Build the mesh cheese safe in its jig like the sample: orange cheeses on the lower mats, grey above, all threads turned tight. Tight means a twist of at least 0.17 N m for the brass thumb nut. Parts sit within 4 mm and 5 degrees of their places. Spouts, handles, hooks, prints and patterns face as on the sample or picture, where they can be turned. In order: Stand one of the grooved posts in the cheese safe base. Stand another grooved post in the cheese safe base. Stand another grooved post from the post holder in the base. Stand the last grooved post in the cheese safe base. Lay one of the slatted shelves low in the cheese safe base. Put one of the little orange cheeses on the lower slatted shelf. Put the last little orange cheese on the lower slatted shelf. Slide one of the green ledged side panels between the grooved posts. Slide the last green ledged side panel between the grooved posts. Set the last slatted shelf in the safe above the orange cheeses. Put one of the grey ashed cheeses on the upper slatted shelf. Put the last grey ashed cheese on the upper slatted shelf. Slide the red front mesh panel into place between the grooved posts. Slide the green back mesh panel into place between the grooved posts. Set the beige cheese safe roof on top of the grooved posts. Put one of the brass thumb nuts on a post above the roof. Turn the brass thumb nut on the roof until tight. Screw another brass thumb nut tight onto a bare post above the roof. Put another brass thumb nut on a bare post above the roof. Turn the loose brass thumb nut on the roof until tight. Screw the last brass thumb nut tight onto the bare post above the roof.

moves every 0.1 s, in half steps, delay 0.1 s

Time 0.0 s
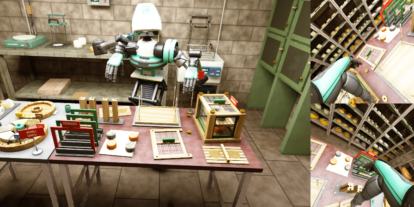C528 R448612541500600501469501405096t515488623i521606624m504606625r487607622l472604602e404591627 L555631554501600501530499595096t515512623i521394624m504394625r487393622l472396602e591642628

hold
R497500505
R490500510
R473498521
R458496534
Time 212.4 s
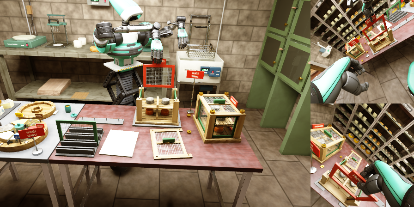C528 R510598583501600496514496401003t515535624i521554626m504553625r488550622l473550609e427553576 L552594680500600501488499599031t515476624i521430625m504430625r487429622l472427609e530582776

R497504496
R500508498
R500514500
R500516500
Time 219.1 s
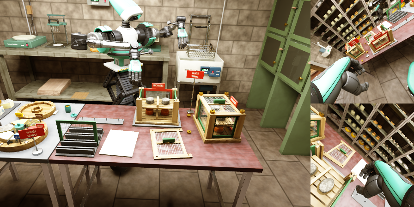C528 R471625544500600500513500401028t515525625i521568625m504568625r487568622l472571610e384570572 L552594680500600500488499599031t515476624i521430625m504430625r487429622l472427609e530582776

R411522417
R413520417500502500500
R413518419
R413518419
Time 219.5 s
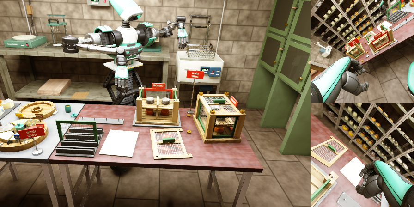C528 R456628529500600500512500401028t515525625i521568625m504568625r487568622l472571610e370575577 L552594680500600500488499599031t515476624i521430625m504430625r487429622l472427609e530582776

R413518419
R413520417
R413520417
R413520417
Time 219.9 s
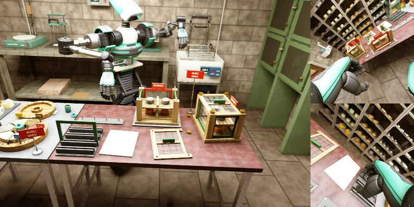C528 R438632512500600500512500401028t515525625i521568625m504568625r487568622l472571610e362578582 L552594680500600500488499599031t515476624i521430625m504430625r487429622l472427609e530582776

R413518419500502500500
R413518419
R413520419
R416522420
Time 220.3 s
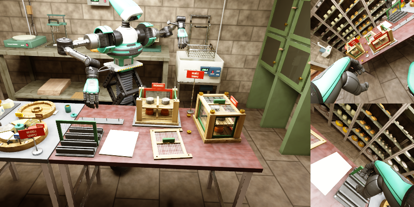C528 R421636495500600501511501401028t515525625i521568625m504568625r487568622l472571610e361579583 L552594680500600500488499599031t515476624i521430625m504430625r487429622l472427609e530582776

R418522422e514496489
R428520432498502500500e519494484
R440516442e521492482
R460512461
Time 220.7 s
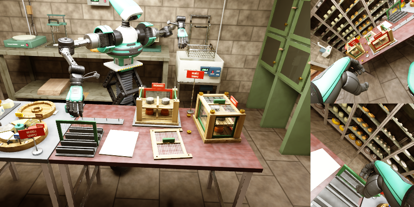C528 R405641480500600500511500401028t515525625i521568625m504568625r487568622l472571610e365578580 L552594680500600501488499599031t515476624i521430625m504430625r487429622l472427609e530582776

R475506474
R490502488
hold
hold
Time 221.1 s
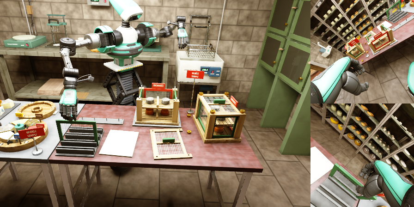C528 R402641478500600500511500401028t515525625i521568625m504568625r487568622l472571610e367578579 L552594680500600501488499599031t515476624i521430625m504430625r487429622l472427609e530582776

R500500502
hold
R500512500t500506500i500497500m500495500r500495500l500495500
R500530500500500502500
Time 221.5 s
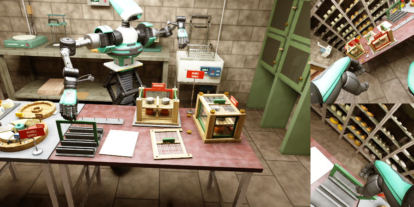C528 R402642478500600500511500401026t515526625i521567625m504567625r487567622l472570610e367578579 L552594680500600501488499599031t515476624i521430625m504430625r487429622l472427609e530582776

R500542500t500506500i500497500m500495500r500495500l500495500
R500540500t500505500i500496500m500495500r500495500l500494500
R500528500t500505500m500495500r500495500l500494500
R500514500t500505500i500496500m500495500r500495500l500494500
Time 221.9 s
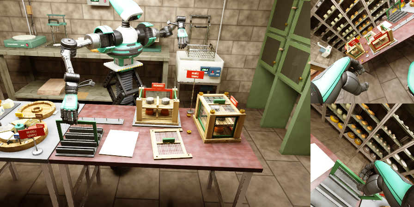C528 R402650478499600500511500401013t516534625i521563625m504560625r487560622l472562610e368580578 L552594680500600501488499599031t515476624i521430625m504430625r487429622l472427609e530582776

Rt499505500i500496500m500495500r500495500l500494500
Rt499505500i500496500m500495500r500495500l500494500
Rt500505500i500496500m500495500r500495500l500494500
Rt500500499i500496500m500500499r500495500
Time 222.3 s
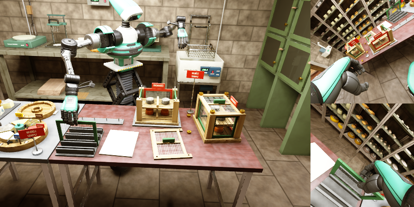C528 R402650478499600500511500401005t515537625i521559625m503556626r487554622l472555610e369580578 L552594680500600501488499599031t515476624i521430625m504430625r487429622l472427609e530582776

Rt500506498i500499500m501498499r500497500l501499499
R500500500t501513496i499498499m501497499
Rt501518494i499496498m501496498l500501500
Rt501518494i499494498m500495498r501498499
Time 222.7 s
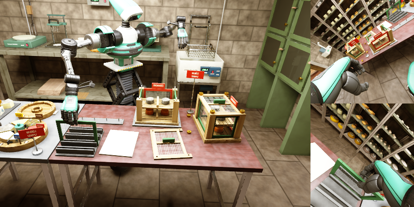C528 R402650478499600500511500401003t515538625i521558625m504556626r487553623l472554609e369580578 L552594680500600501488499599031t515476624i521430625m504430625r487429622l472427609e530582776

R500496500r501497498
R500488500t501516494r501496498
R500472500m500494497
R502454500
R505432503
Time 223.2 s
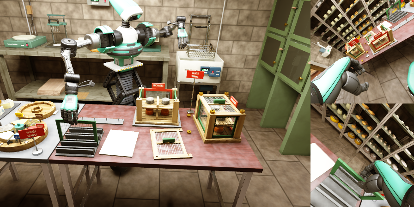C528 R403645478500600500511500401003t515539625i520558625m503556626r487553622l472554609e368579578 L552594680500600501488499599031t515476624i521430625m504430625r487429622l472427609e530582776

R509416506
R523410514
R541414523t500515495i500492497m501495498r500499500
R559426532
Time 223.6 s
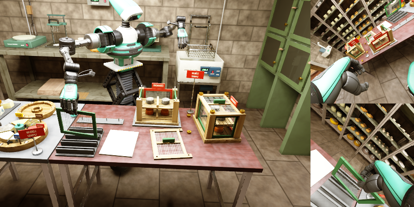C528 R407629480500600500510500401003t516539625i520559626m503555625r488552621l472554609e365577580 L552594680500600501488499599031t515476624i521430625m504430625r487429622l472427609e530582776

R575440541
R587454549
R593462552
R596466555e519482490 Le502500500
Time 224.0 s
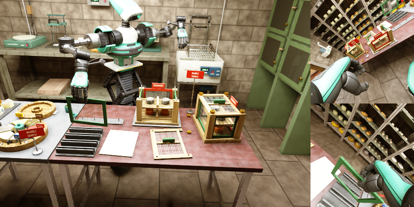C528 R421619488499600499510500401003t516539625i520559625m504555626r487552622l472554609e366575580 L552594680500600501488499599031t515476624i521430625m504430625r487429622l472427609e530582776

R596468555e526480487
R598466555502500498500e532478484
R596470555e535478483
R598466555
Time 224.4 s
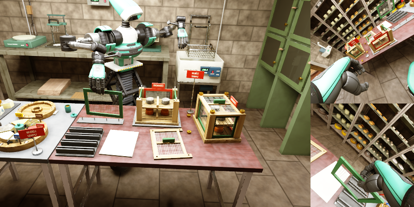C528 R440613499500600500510500401003t516539625i520559625m504555626r487552622l472554609e372571577 L552594680500600501488499599031t515476624i521430625m504430625r487429622l472427609e530583776

R596468555
R596470555
R598468555t499514495
R598468555e561468487
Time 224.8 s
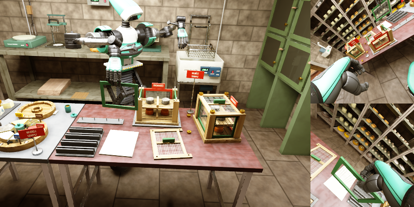C528 R462606512500600500510500401003t516539625i520559625m504555626r487552622l472554609e382566573 L552594680500600501488499599031t515476624i521430625m504430625r487429622l472427609e530582776

R597468553e567464489
R596468553
R596468555
R596470557
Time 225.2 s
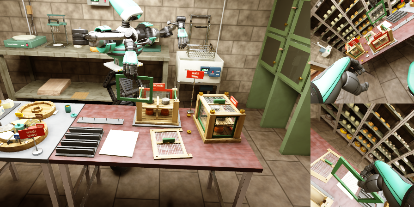C528 R480600522500600500510500401003t516539625i520559625m504555626r487552622l472554609e397560571 L552594680500600501488499599031t515476624i521430625m504430625r487429622l472427609e530583776

R596476555e580476503
R593490552502498498500e579476508
R587506549
R571522540
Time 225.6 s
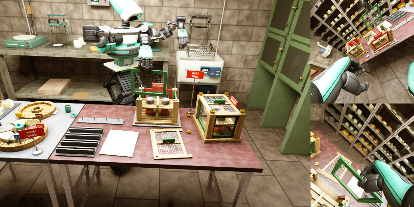C528 R499597533501600501511501401003t516539625i520559625m504555626r487552622l472554609e413556572 L552594680500600501488499599031t515476624i521430625m504430625r487429622l472427609e530583775

R553536531
R534538518t498514495m500494497
R518532511
R505520505
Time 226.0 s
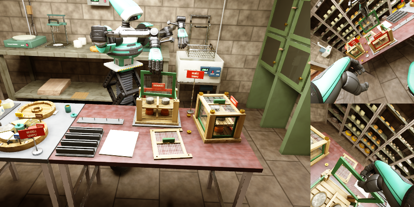C528 R509603539501600501511501401003t515539625i520559625m504555625r487552622l472554609e420558573 L552594680500600501488499599031t515476624i521430625m504430625r487429622l472427609e530583775

R500508502
hold
hold
hold
R500502500500496500500
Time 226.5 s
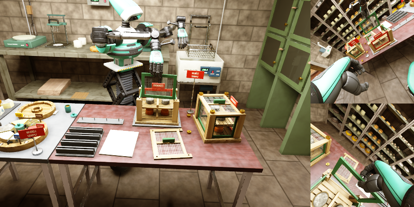C528 R509605539501600501511501401003t515539625i520559625m503555625r487552622l472554609e420558573 L552594680500600501488499599031t515476624i521430625m504430625r487429622l472427609e530583776

R498502498500490500500
R497504496500486500500
R497502496500486500500
R498502498500490500500
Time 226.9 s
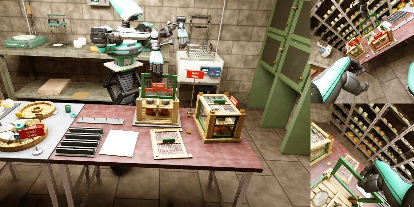C528 R509606539501600501518501402003t515539625i520559625m503555625r487552622l472554609e418559572 L552594680500600501488499599031t515476624i521430625m504430625r487429622l472427609e530583776

R500500500
hold
hold
R500502500
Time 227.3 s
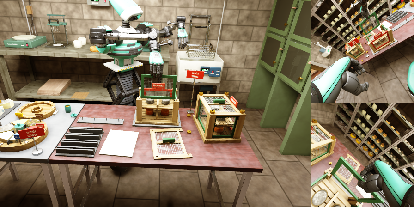C528 R509606538501600501521501402003t515539625i520559625m503555625r487552622l472554609e417560572 L552594680500600501488499599031t515476624i521430625m504430625r487429622l472427609e530583776

R500508500t497514495
R500512500
R500514500
hold
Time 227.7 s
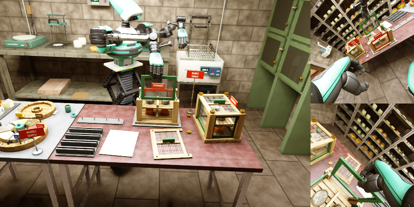C528 R509609538501600501521501402003t515539625i520559625m503555625r487552622l472554609e418560572 L552594680500600501488499599031t515476624i521430625m504430625r487429622l472427609e530583776

hold
hold
R499518504496500501500
R500540508494502501500e504504499
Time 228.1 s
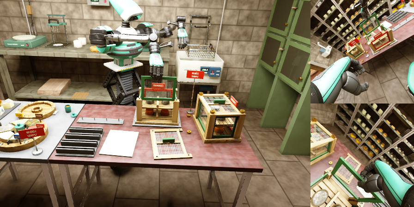C528 R509610539501600500521500402003t515539625i520559625m503555625r487552622l472554609e417561571 L552594680500600501488499599031t515476624i521430625m504430625r487429622l472427609e530583776

R500560508
R501564506496502501500
R501574504
R501578504
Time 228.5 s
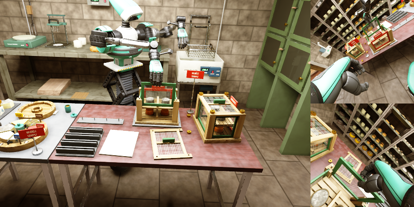C528 R509623540500600497520497402003t515539625i520559625m503555625r487552622l472554609e419565571 L552594680500600501488499599031t515476624i521430625m504430625r487429622l472427609e530583776

R500582502
R500582500e512528498
R500578500e508528499
R500572500e512524500
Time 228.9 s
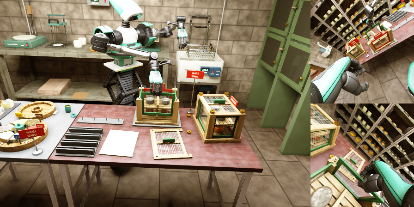C528 R509641540500600497520497402003t515539625i520559625m503555625r487552622l472554609e421571570 L552594680500600501488499599031t515476624i521430625m504430625r487429622l472427609e530583776

R500554500
R500532500
R500512500
hold
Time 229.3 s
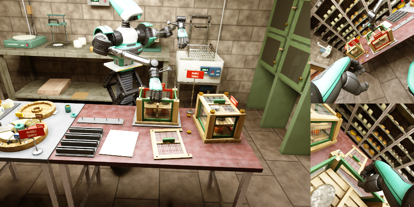C528 R509647540500600497520497402003t515539625i520559625m503555625r487552622l472554609e422574570 L552594680500600501488499599031t515476624i521430625m504430625r487429622l472427609e530583776

hold
Rt498510497i500494498m501496498
Rt499503499i500498499m500499499r500499500
Rt500499500i500501500m500501500r500501500l500501500
Ri500502500m500501500r500502500l500502500
Rt500499500i500502500m500502500r500503500l500503500
Rt500498500i500502500m500503500r500503500l500503500
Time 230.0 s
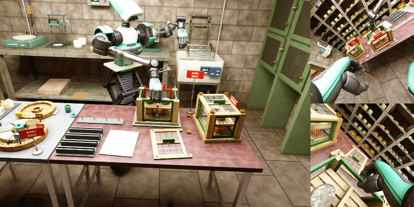C528 R509647540500600497520497402007t515537625i520561625m503557626r487554622l472556609e422574570 L552594680500600501488499599031t515476624i521430625m504430625r487429622l472427609e530583776

Rt500493499i500505500m500506500r500507500l500507500
Rt500489499i500510500m500510500r500511499l500513500
Rt500485500i500515500m500514500r500515500l501513500
Rt500483500i500517500m500515500r500517500l500514501
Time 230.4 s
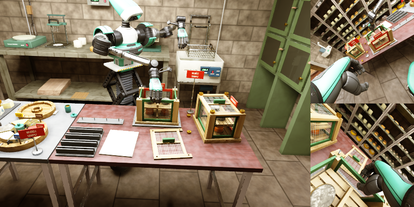C528 R509647540500600497520497402028t515526624i520571625m503568625r487566622l472568609e422574570 L552594680500600501488499599031t515476624i521430625m504430625r487429622l472427609e530583776

Rt500483500i500517500m500517500r500519500l499518500
Rt500482500i500517500m501517500r501515500l500519499
Rt500482500i500517500m501518500r500517500l501518496
Rt500485500i500513500m500514500r500516500l501512496
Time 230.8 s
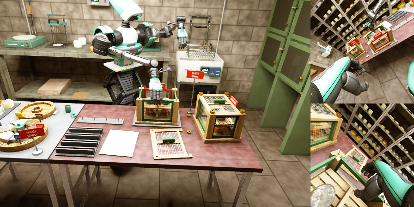C528 R509647540500600497520497402067t515507625i521591626m504587626r488585622l472589609e422574570 L552594680500600501488499599031t515476624i521430625m504430625r487429622l472427609e530583776

Ri500506500l500507497
Ri500499500
hold
hold
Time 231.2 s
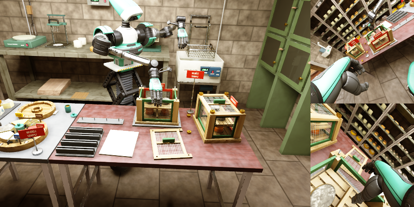C528 R509647540500600497520497402088t515495625i521599626m504598626r487599622l472598606e422574570 L552594680500600501488499599031t515476624i521430625m504430625r487429622l472427609e530583776

R498496500
R496490499500498500500
R493480497500496500500
R489464494500490500500
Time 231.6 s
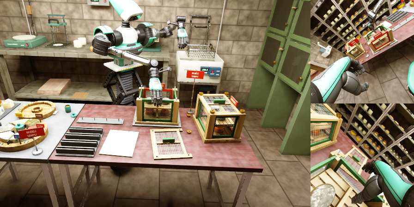C528 R508646540500600497521497402088t515495625i521598626m504598626r487599622l472598605e421573570 L552594680500600501488499599031t515476624i521430625m504430625r487429622l472427609e530583776

R480446490500484500500
R469434486500476500500
R460432481502470500500
R455434478502466500500e423476502
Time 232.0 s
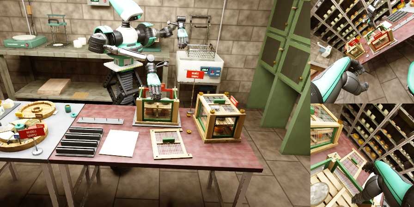C528 R504635537500600497533497406088t515495625i521598626m504598626r487599622l472598605e410569569 L552594680500600501488499599031t515476624i521430625m504430625r487429622l472427609e530583776

R455440476500466500500
R457450480500468502500
R464460482500474502500
R475472488500480500500
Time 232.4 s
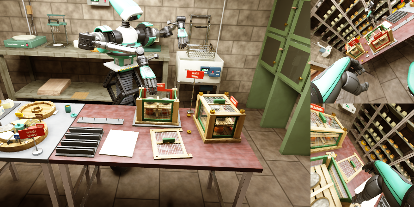C528 R495623533501600498555498417088t515495625i521598626m504598626r487599622l472598605e397567570 L552594680500600501488499599031t515476624i521430625m504430625r487429622l472427609e530583776

R486482492500488500500
R493492497
hold
hold
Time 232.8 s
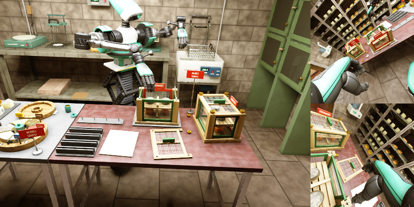C528 R493621532501600498560498420088t515495625i521598626m504598626r487599622l472598605e394567570 L552594680500600501488499599031t515476624i521430625m504430625r487429622l472427609e530583776

hold
R500500500 B501501500
B505503500
B511506500
B518509501
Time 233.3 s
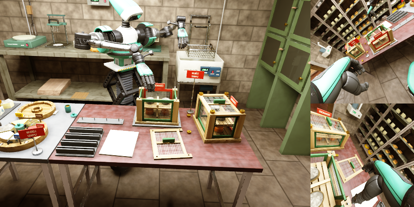C528 R494621531501600498560498420088t515495625i521598626m504598626r487599622l472598605e396567569 L553593680500600500488500599031t515476624i521430625m504430625r487429622l472427609e532583775

B524512501
B529515501
B533518500
B537520501
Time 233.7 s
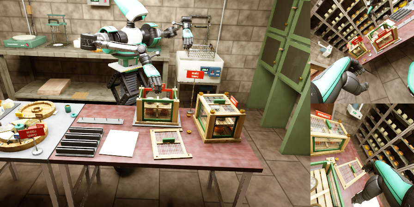C528 R507621527501600498560498420088t515495625i521598626m504598626r487599622l472598605e408567565 L566594676500600501488499599031t515476624i521430625m504430625r487429622l472427609e544583771

B541521501
B544523501
B545524501
B546524501
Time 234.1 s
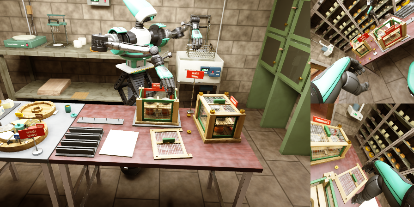C528 R529621520501600498560498420088t515495625i521598626m504598626r487599622l472598605e427567559 L587594669500600501488499599031t515476624i521430625m504430625r487429622l472427609e562583765

B546524502
B545524501
B543523501
B540521501
